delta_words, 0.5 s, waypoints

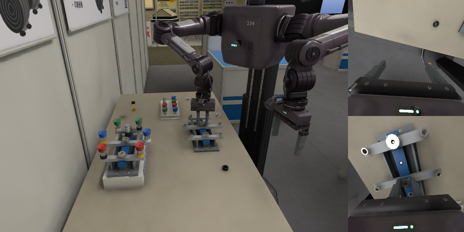R 128 535 1023, 1 100 1, -99 1 14, 27. L 357 419 662, 0 100 0, -20 0 98, 110. Base. Camera 609, -1 44 90, 100 2 0

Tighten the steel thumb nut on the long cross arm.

R right 1 down 1 cw 65 close 27 L right 0 tipaway 0 B500500500
